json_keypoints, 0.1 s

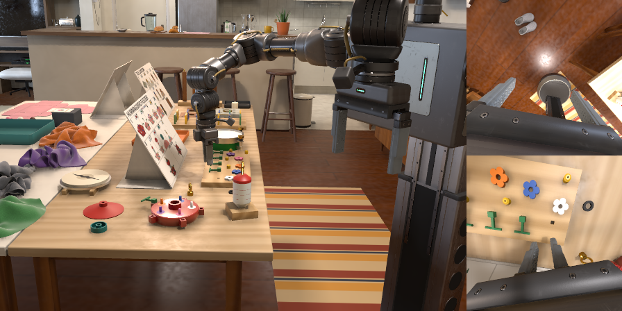R 363 -559 82, -5 1 -100, 19 98 0, 25. L 544 295 370, 0 0 -100, 0 -100 0, 110. Base. Camera 1104 792 597, -50 -81 -31, -85 52 2
{"right": {"points": [369.4, -560.1, 201.6, 358.7, -581.3, 81.9, 367.4, -537.2, 81.7]}, "left": {"points": [543.8, 295.3, 489.6, 543.7, 230.2, 369.7, 543.7, 360.2, 369.5]}, "base": [0.0, 0.0, 0.000]}

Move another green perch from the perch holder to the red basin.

{"right": {"points": [328.9, -582.2, 197.5, 312.4, -599.6, 77.8, 333.6, -560.0, 77.6]}, "left": {"points": [544.0, 295.6, 489.4, 543.9, 230.5, 369.5, 543.9, 360.5, 369.3]}}
